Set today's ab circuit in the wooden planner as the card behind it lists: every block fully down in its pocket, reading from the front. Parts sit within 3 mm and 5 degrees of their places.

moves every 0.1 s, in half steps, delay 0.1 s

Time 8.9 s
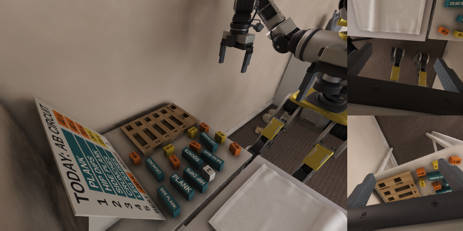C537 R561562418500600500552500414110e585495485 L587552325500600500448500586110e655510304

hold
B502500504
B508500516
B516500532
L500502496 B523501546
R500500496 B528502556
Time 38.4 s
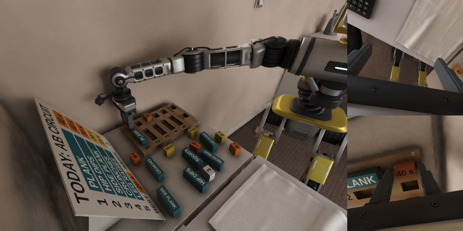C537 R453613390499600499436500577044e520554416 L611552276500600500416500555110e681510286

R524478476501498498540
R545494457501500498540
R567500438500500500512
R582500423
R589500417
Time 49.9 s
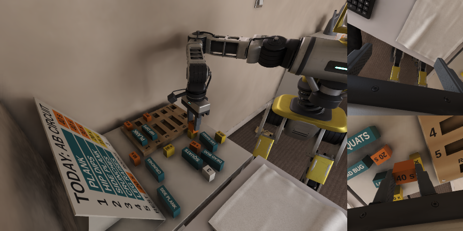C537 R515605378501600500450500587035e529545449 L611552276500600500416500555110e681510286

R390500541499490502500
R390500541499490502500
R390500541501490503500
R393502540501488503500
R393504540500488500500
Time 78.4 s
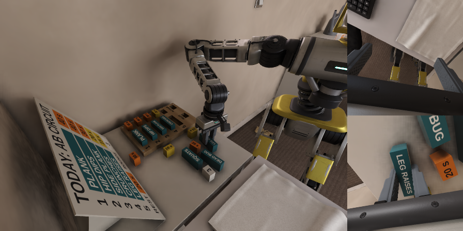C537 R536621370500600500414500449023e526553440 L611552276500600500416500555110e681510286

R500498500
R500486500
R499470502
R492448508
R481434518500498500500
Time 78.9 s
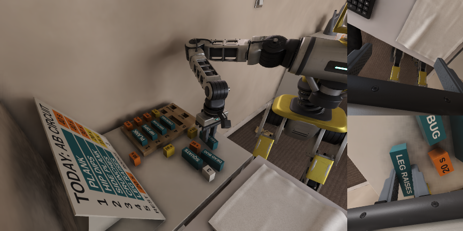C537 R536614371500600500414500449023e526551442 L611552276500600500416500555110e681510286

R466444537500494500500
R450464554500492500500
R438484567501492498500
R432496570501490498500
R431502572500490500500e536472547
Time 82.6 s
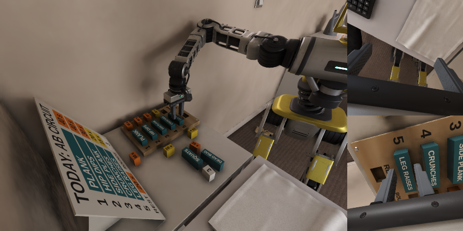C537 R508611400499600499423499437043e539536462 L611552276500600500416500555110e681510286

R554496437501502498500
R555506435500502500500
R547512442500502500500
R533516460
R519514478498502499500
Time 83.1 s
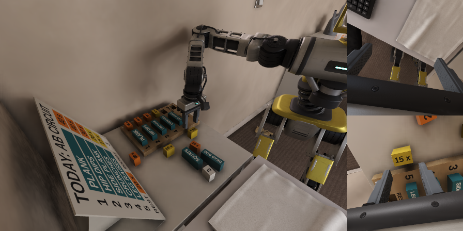C537 R521612384500600500422500438048e532543454 L611552276500600500416500555110e681510286

R509508491
hold
hold
R500510500
R502520501503500499500
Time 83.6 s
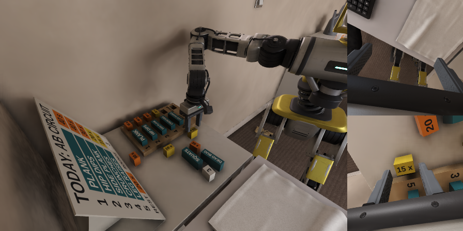C537 R522614383500600499421499439048e532543453 L611552276500600500416500555110e681510286

R501526503
R499526502
R500520500
R500514500500500500460
R500506500500500500460
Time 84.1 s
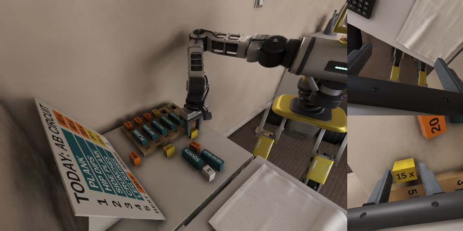C537 R522620383501600501421501439048e531545451 L611552276500600500416500555110e681510286

R500502500500500500460
R500500500500500500490
R500498500500500500490
R498486499500502500490
R496470505500506500500
R486448516500518500500
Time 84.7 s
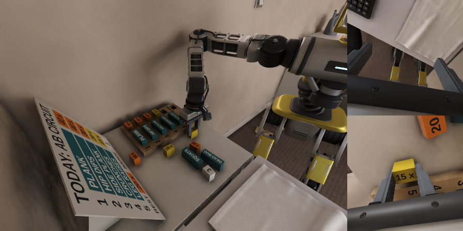C537 R522618383501600501420501440035e531544452 L611552276500600500416500555110e681510286

R474434530499534502500
R462444547500552500500e529476539
R452464560500566500500e531480538
R446484563500574500500
R445496565500576500500
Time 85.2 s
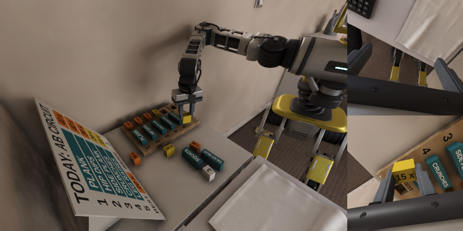C537 R512605395500600500402500481035e539537462 L611552276500600500416500555110e681509286

R445502565500576500500
R445502565500574500500
R445502565500574500500
R446506563502572501500
R454520554502562501500e503504503
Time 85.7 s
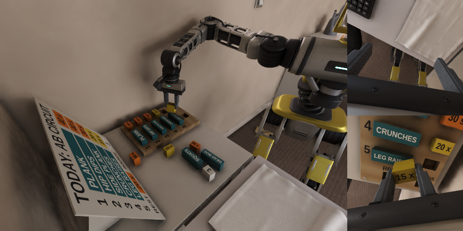C537 R497606413501600499414501552035e543534466 L611552276500600500416500555110e681510286

R464534543500550500500
R477532527499530502500
R490524513502514501500
R497512503
hold
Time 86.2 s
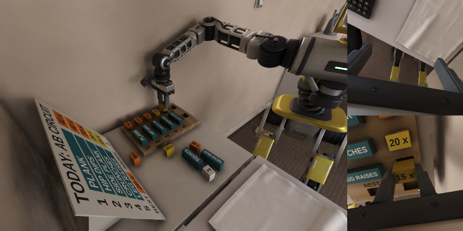C537 R490613421500600500436500577035e542535465 L611552276500600500416500555110e681510286

hold
hold
R500504500
R500508500
R500510500500498500500
R500510500
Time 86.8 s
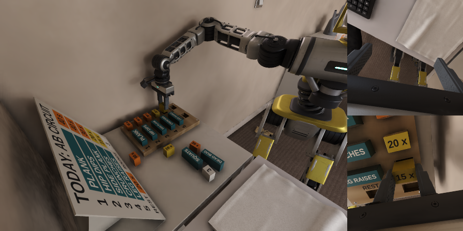C537 R489614421500600500436500577035e542535465 L611552276500600500416500555110e681510286

R500512500
R500512500
R500512500
R500510500
R500510500
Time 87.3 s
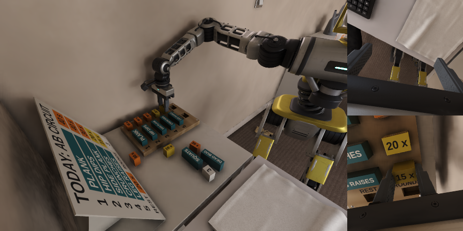C537 R490617421500600500435500576035e541536464 L611552276500600500416500555110e681510286

R500510500
R500506500
hold
hold
R500500500
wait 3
R500500500500500500510
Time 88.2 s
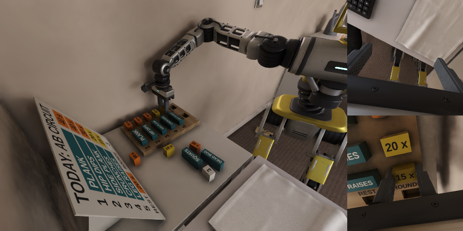C537 R490618421500600500435500576035e541536464 L611552276500600500416500555110e681510286

R500500500500500500509
hold
hold
R500496500
R500486500
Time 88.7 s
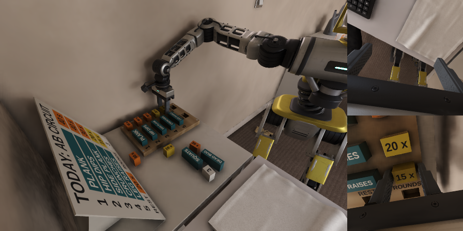C537 R490618421500600500435500576044e541536464 L611552276500600500416500555110e681510286

R501474498
R503464499500502500500
R506462492500508500490
R514478473500518500500
R525494452500532500500
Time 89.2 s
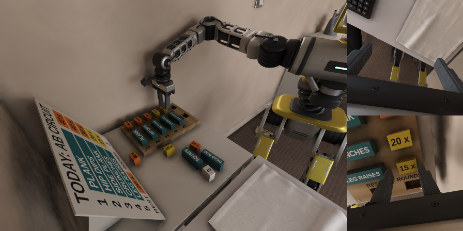C537 R491610419500600500441500581034e542534465 L611552276500600500416500555110e681510286

R538500429500548500500
R547500414500558500500
R552500407500564500500
R552500407500566500500
R552500407500566500500
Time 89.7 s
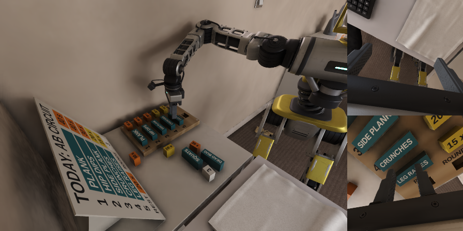C537 R504610396500600500491500600034e536539458 L611552276500600500416500555110e681510286

R552502407500566500500
R552502407500566500500
R550502406498566499500
R547506414498562499500
R541512426500552500500e474532434
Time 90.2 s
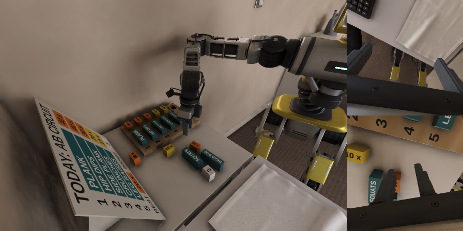C537 R518611370500600500550500587034e526551442 L611552276500600500416500555110e681510286

R529514449500538500500
R516512470500522500500
R507508488500510500500
R502504496
hold
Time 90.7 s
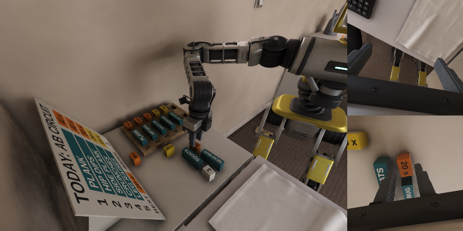C537 R522614362499600500566500575034e524554434 L611552276500600500416500555110e681510286

hold
R499510502498500499500
R501520503499502497500
R501526503
R500526500
R501520498
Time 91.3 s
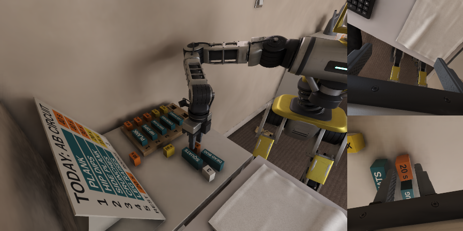C537 R522618363501600500566500575034e524555434 L611552276500600500416500555110e681510286

R501514498500500500466
hold
hold
hold
R500500500
R499488502500498500500
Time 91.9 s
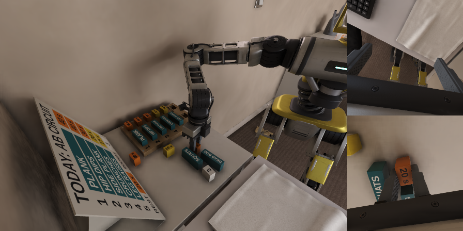C537 R523620362501600500566500575023e524556434 L611552276500600500416500555110e681510286

R498472504500492500500
R499448513500478500500
R496434524500460500500
R494444539500438500500
R494464548500420500500
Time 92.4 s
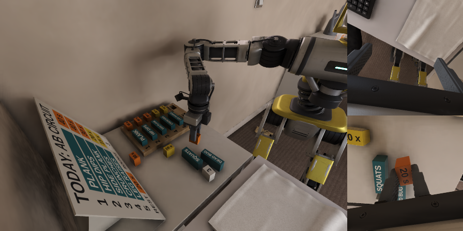C537 R522607368500600500540500592023e525550440 L611552276500600500416500555110e681510286

R493484551500412500500
R492496553500410500500
R494500554500410500500
R494500552500410500500
R492500553500410500500
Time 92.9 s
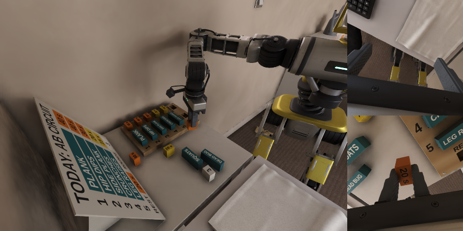C537 R520605382500600500458500591023e532543453 L611552276500600500416500555110e681510286

R492500553500410500500
R494500554500410500500e531480538
R494500554500410500500e533480534
R493500551500410500500e534474532
R493500551502410501500e533478530
